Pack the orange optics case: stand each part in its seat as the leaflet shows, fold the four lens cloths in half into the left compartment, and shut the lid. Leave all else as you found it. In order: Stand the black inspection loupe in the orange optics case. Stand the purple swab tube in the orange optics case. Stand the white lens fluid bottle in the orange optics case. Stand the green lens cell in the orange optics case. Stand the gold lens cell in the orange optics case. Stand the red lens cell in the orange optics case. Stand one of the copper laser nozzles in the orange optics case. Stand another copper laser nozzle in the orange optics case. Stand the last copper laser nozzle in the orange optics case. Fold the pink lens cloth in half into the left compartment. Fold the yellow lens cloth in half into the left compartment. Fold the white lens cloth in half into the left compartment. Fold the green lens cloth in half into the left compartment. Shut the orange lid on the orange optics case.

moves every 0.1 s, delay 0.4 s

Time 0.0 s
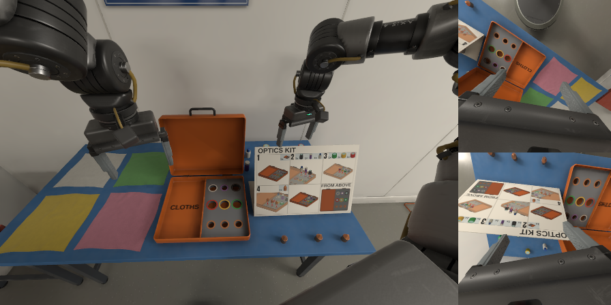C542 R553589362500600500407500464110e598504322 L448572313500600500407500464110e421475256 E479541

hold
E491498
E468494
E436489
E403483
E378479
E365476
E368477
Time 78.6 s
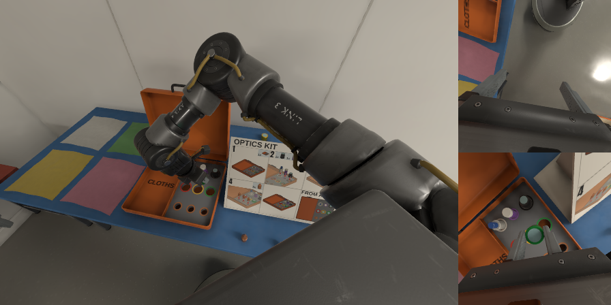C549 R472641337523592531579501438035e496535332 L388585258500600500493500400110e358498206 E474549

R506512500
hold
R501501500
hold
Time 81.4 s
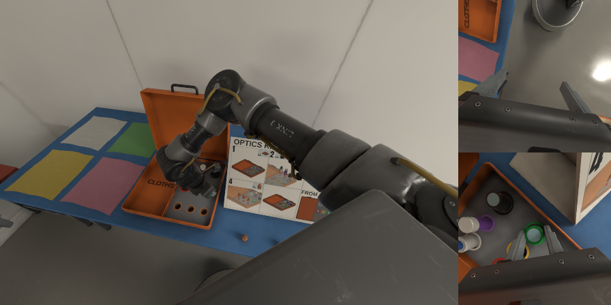C549 R478662335524594524569500428038e499553336 L388585258500600500493500400110e358498206 E474549

R498493498
R495485497
R492477497500499500500e495480495
R490471497501498499500
R491465502502493498500
R492463508503487498500
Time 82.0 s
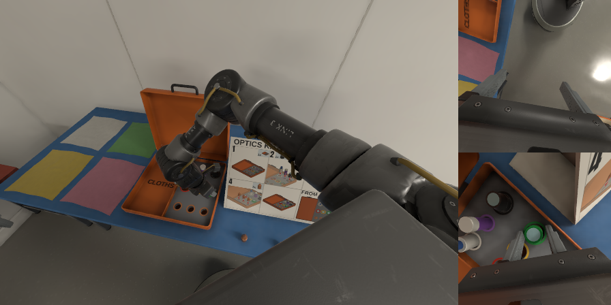C549 R478661334525594524569500428045e499552336 L388585258500600500493500400110e358498206 E474549

R493464512504484497500
R494464514505484497500
R496464515505484497500
R499462515505483497500e505465494
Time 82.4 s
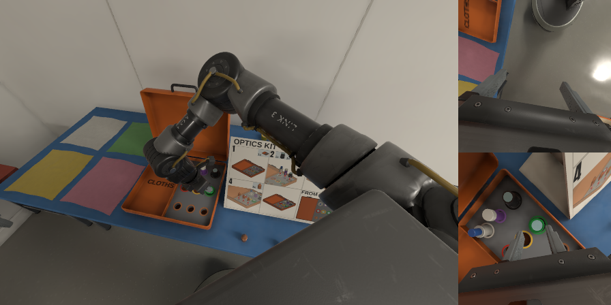C549 R474649334524593527573501431045e497542334 L388585258500600500493500400110e358498206 E474549

R504460515505484497500e510462495
R509458517505485498503e517462497
R514457517506486498500
R518456518506487498500
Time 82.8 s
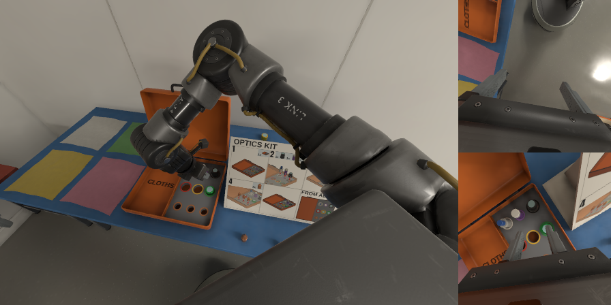C549 R471633340520590538587501451045e497529331 L388585258500600500493500400110e358498206 E474549

R521459517506488498500
R524461518506488499503
R527464521505489499500
R530469523504491499500
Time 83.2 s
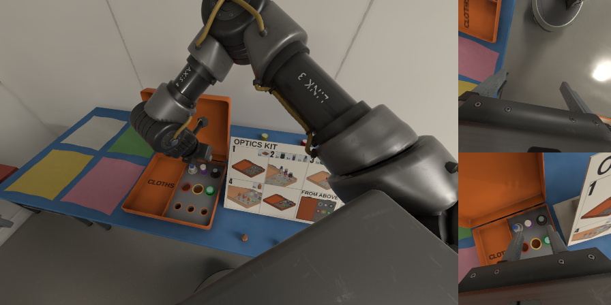C549 R474615347513586549596501472048e504513330 L388585258500600500493500400110e358498206 E474549

R534477526503492499500e549483507
R536484528502493499503
R536491528501495500500
R537496529500497500500
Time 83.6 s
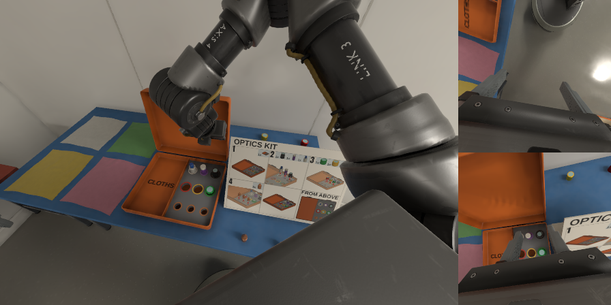C549 R484598355505581558599501490051e520499331 L388585258500600500493500400110e358498206 E474549

R539500530500498500500
R539502530500498500503
R539504530499498500500
R537506529499498500500e557529507
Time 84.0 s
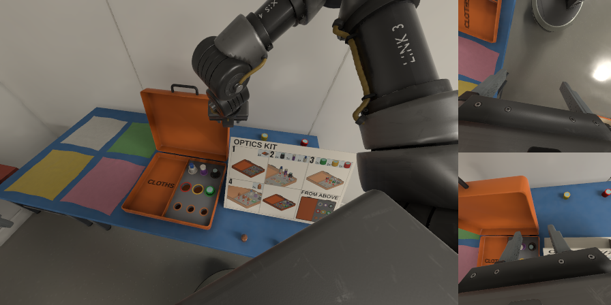C549 R499591366500580561600500500054e542495336 L388585258500600500493500400110e358499206 E474549

R537509530499499500500e554535506
R535514530498499500500e548537504
R532519529497500500500e538536503
R529525527496500500500e529537503
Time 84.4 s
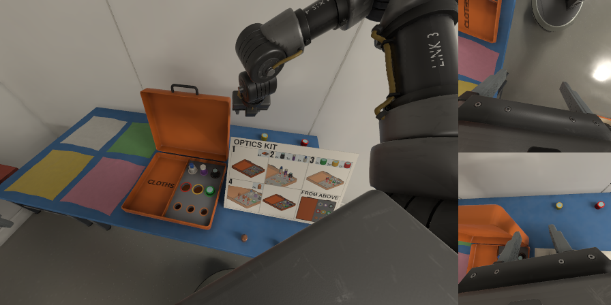C549 R515592379498580560600500503057e566501339 L388585258500600500493500400110e358499206 E474549

R525531525495501500500e520533503
R523536524494502500500e511529504
R519538522494502500500e505531506
R515540520494502500500e500530507
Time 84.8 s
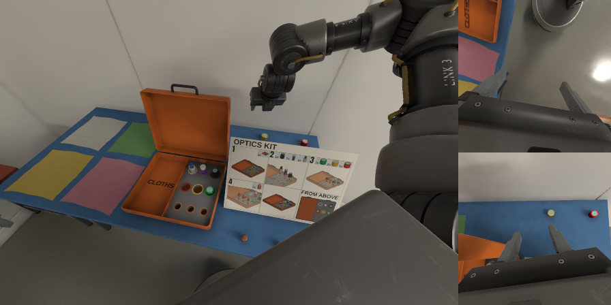C549 R530598392497582557600501504057e586517342 L388585258500600500493500400110e358498206 E474549

R514543520494502500500e495526507
R513542519494502500500e489521508
R510543517494502500500
R507543516495502500500
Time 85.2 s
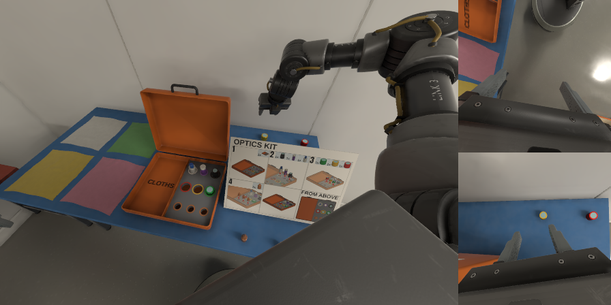C549 R540612402499587549600500502057e592530343 L388585258500600500493500400110e358498206 E474549

R504542514496501500500
R501538512497500500500
R500532510498500500500
R499525507498500500500
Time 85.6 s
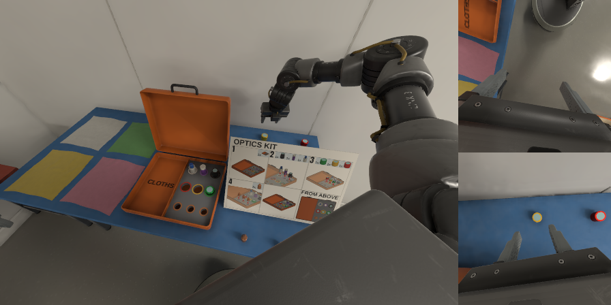C549 R546631410500591541600500499057e588540347 L388585258500600500493500400110e358498206 E474549

R499518505
R500512503
R500507501
hold
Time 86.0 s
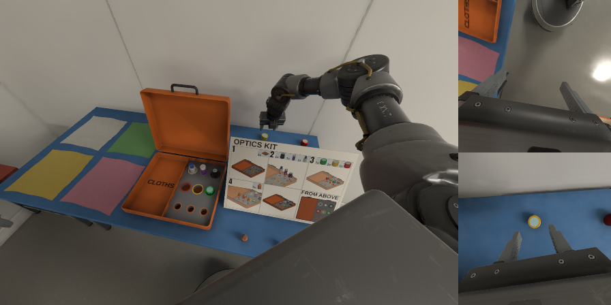C549 R547647416501593536600500498057e580551350 L388585258500600500493500400110e358498206 E474549

hold
R500499500
hold
hold
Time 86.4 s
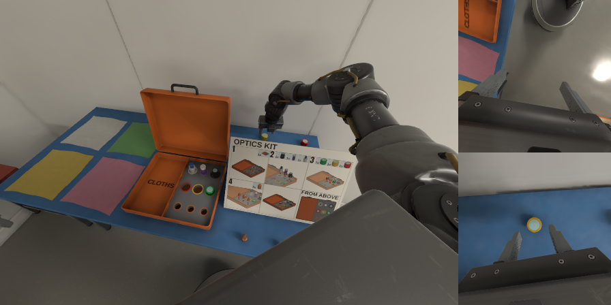C549 R547653417501594535600500498057e577555351 L388585258500600500493500400110e358498206 E474549

R500506503
R500513505e494513500
R499520506e491520500
R499521508e487520501
R500518507e487515501
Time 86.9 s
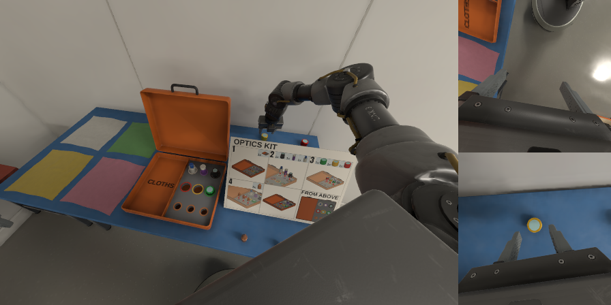C549 R547653418501594535600500498057e577555351 L388585258500600500493500400110e358498206 E474549

R500511505
R500506501
hold
hold
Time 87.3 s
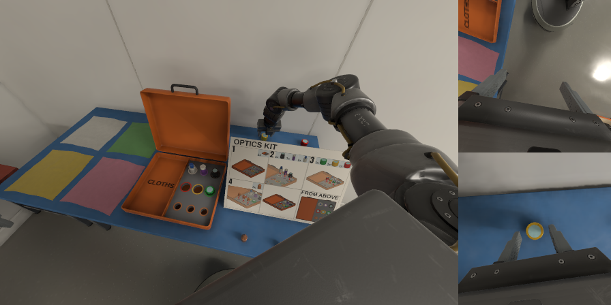C549 R547661420501594535600500498057e573562351 L388585258500600500493500400110e358498206 E474549

hold
R500500500500500500494
hold
R500500500500500500494
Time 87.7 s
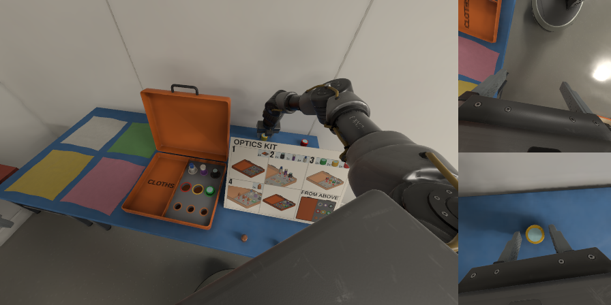C549 R547664421501594535600500498057e570565351 L388585258500600500493500400110e358499206 E474549

R500500500500500500494
hold
hold
R500499500500500500494
hold
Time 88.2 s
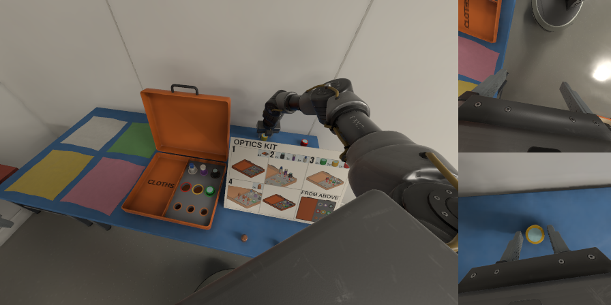C549 R547664421501594535600500498051e571565351 L388585258500600500493500400110e358499206 E474549

R500500500500500500494
hold
R500500500500500500494
hold
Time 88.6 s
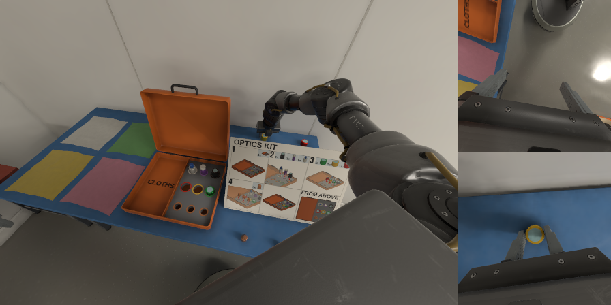C549 R547664421501594535600500498038e570565351 L388585258500600500493500400110e358499206 E474549

R500500500500500500494
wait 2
R500493499
R500486497
R499475496
R499467493
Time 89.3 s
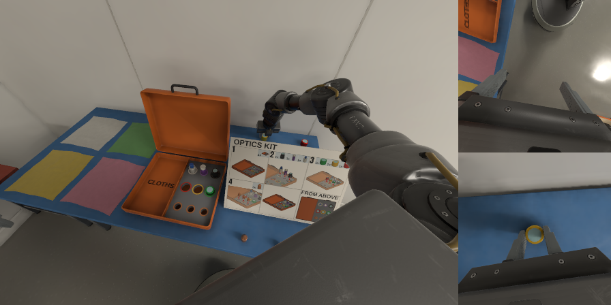C549 R547664421501594535600500498035e570565351 L388585258500600500493500400110e358499206 E474549

R498459492
R499455491
R498454489501500500500
R496454487502499500500
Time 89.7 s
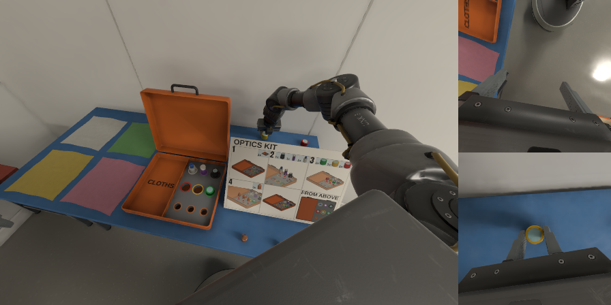C549 R547659420501594535600500498035e574561351 L388585258500600500493500400110e358498206 E474549

R494454484504499500500
R492456481506498500500e519474491
R491456480508498500500e520475489
R491457480508498500500e516478490
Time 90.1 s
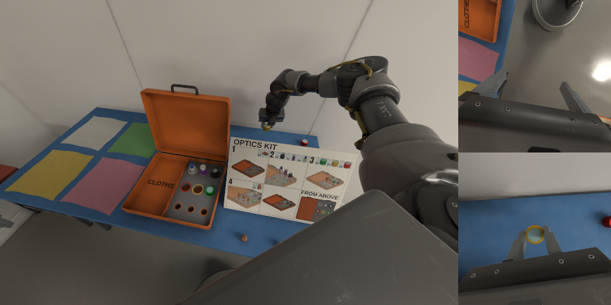C549 R546640416501593536600500498035e582549350 L388585258500600500493500400110e358499206 E474549

R491457479507498500500
R490458478507498500500
R486460477507498500500
R482462476507498500500e498479496
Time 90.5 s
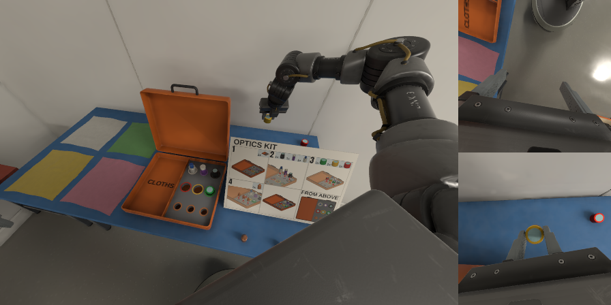C549 R543621409499590544600500501035e590538346 L388585258500600500493500400110e358498206 E474549

R477466474506497500500e489470497
R473471472505497500500e480462497
R468477470504498500500e470462499
R464483470504498500500e462463499
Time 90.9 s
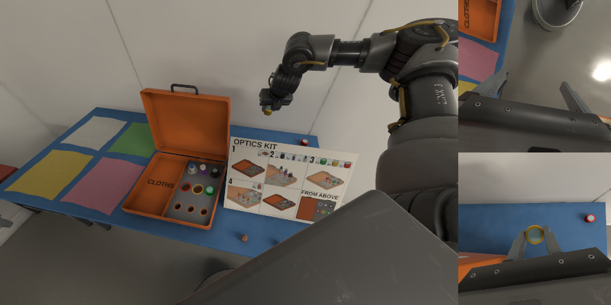C549 R538603399498584554600500504035e595530342 L388585258500600500493500400110e358498206 E474549

R462490471502498500500e455466499
R462495472501498500500e452474500
R460498472501498500500e448475498
R460499472501498500500e445475494
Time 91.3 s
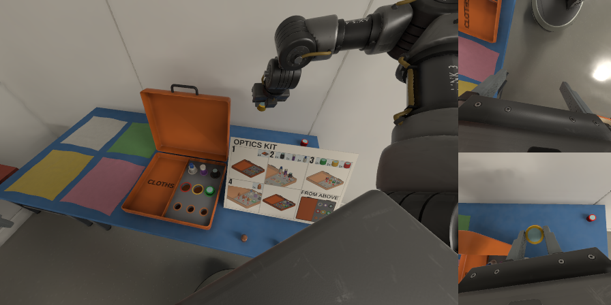C549 R527590388495579561600500508035e587516341 L388585258500600500493500400110e358498206 E474549

R460499472500498500500e446480492
R460500472500498500500e448487492
R460505472499497500500e450494493
R460510472498496500500e449493488
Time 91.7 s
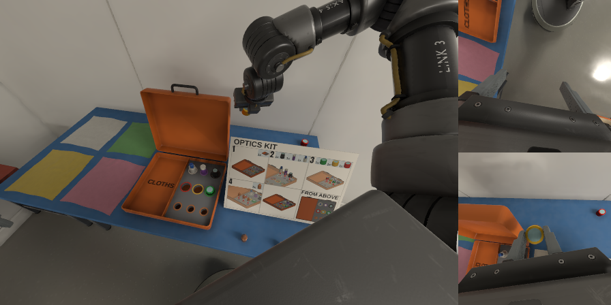C549 R511587375493577563599500511035e567503340 L388585258500600500493500400110e358498206 E474549

R462516473497495500500e450495485
R465521475497495499500
R468527476495494499500
R470532478494493499500
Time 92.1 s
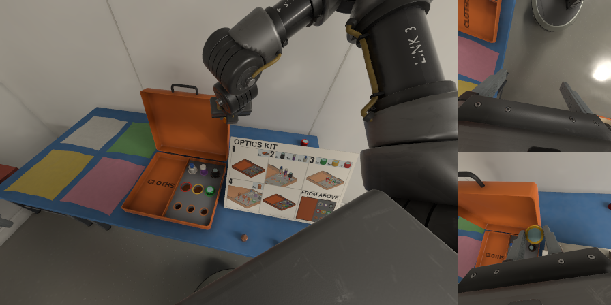C549 R494588364491577563599500514035e544497337 L388585258500600500493500400110e358498206 E474549

R474536481493492498500e478531510
R477539482493492498500
R478541482492492498500
R479542482492492498500
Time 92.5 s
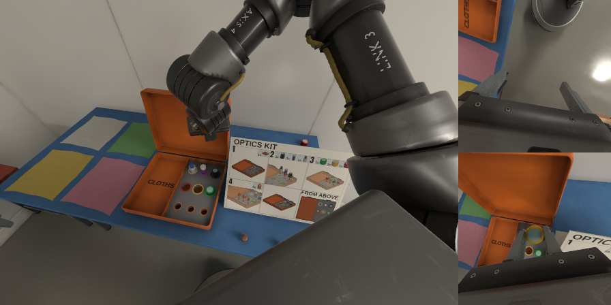C549 R479597352488581558598499521035e525499333 L388585258500600500493500400110e358498206 E474549

R482543484493492498500
R487545487494493498500
R494547491494494499500e494537508
R499547495495494499500e498536508
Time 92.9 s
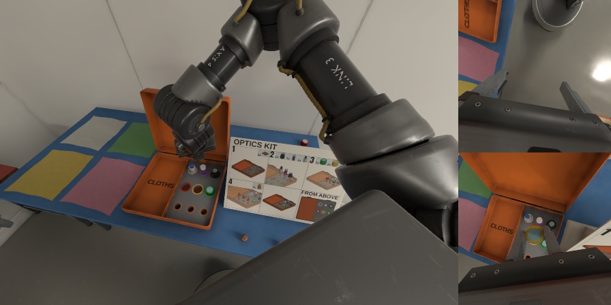C549 R468614344485587547595499532035e515513337 L388585258500600500493500400110e358498206 E474549

R503544497496495498500
R504540497496496498500e506539509
R503533498497497499500e510538509
R502527500
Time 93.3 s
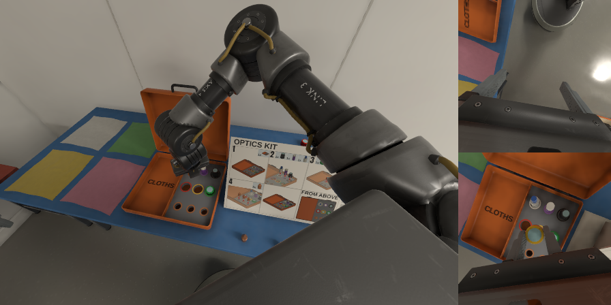C549 R462633338483591537591500542035e510529340 L388585258500600500493500400110e358498206 E474549

R502519500
R501512500
R500506499
hold
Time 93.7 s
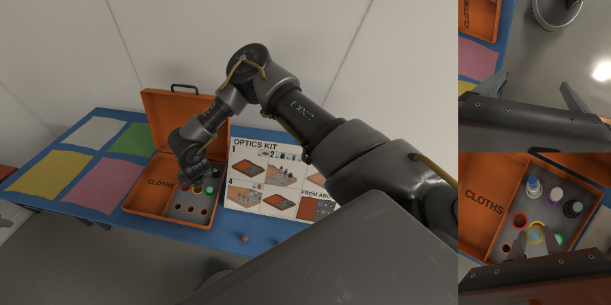C549 R463650337484594531588500548035e512545344 L388585258500600500493500400110e358498206 E474549

hold
hold
R500501500
R499503500
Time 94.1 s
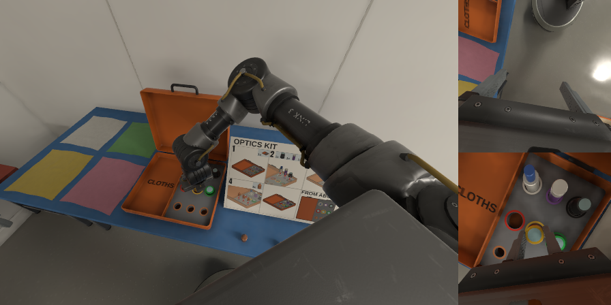C549 R463656337483594531588500548035e512550344 L388585258500600500493500400110e358498206 E474549

R499504500
R500505500
R500505500
R500505500e503509501
R500505500e505510503
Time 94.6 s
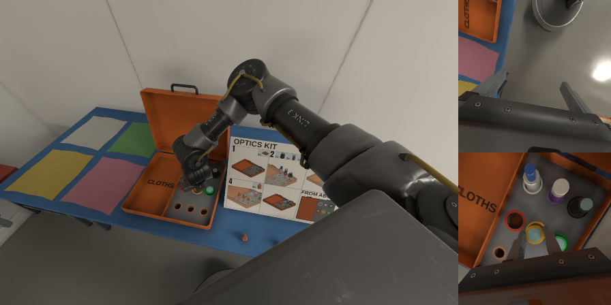C549 R463657337483594531588500548035e512551344 L388585258500600500493500400110e358498206 E474549

R501505500e506512502
R501505500
R500504500
R500504500
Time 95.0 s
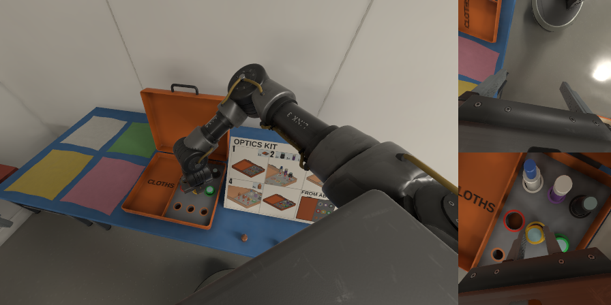C549 R463659338483594531588500548035e512553344 L388585258500600500493500400110e358498206 E474549

hold
hold
hold
R501500500500500500510
